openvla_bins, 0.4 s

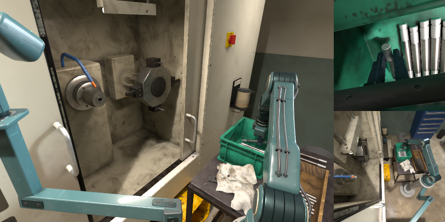R 495 162 999, 16 83 54, -64 50 -58, 16. Camera 1418, 0 -91 -42

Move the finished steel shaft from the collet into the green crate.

133 143 135 119 136 121 60
